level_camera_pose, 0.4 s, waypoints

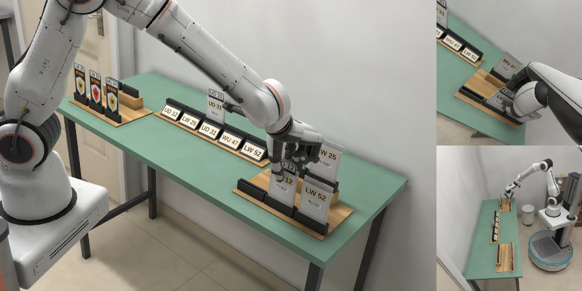R 202 639 985, 5 100 6, 66 -8 74, 17, tips 21 47 177, 34 85 178, 8 86 178, -14 57 94, -30 56 84. Base. Camera 770, 3 50 86, 100 -5 0
R551660496505600506566492574017t500500500i500500500m500500500r500500500l500500500 B500500500

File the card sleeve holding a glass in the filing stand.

R551660496505600506566492575001t500509500i500491500m500491500r500500499l501499499
